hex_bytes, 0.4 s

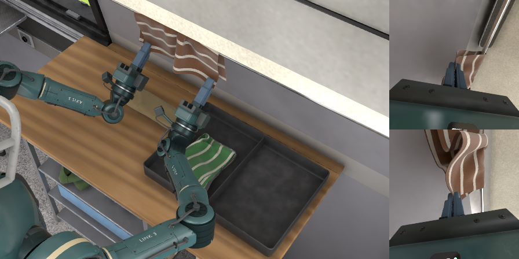R 43 1022 991, 49 -57 66, -35 -82 -45, 2. L -130 1015 1124, 49 -58 65, -35 -81 -46, 3. Base. Camera 1290, 0 78 63, 100 0 0

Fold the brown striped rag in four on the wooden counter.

7DF86E7AB8678027FAFFF81286E7B186C802803FFF800800800
